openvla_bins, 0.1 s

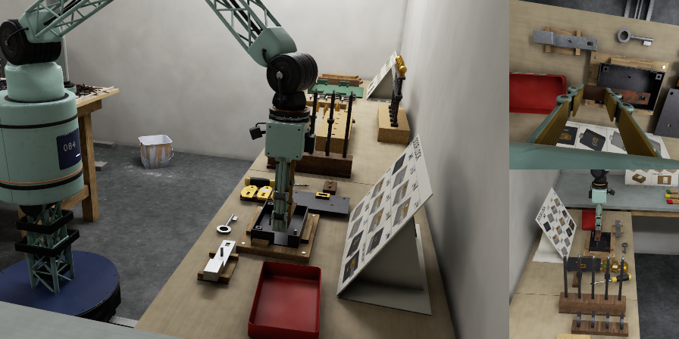R 66 111 1120, -4 94 35, 23 -33 92, 51. Base. Camera 1362, 4 -93 -35

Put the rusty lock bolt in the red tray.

125 133 112 128 128 128 60 128 128 128
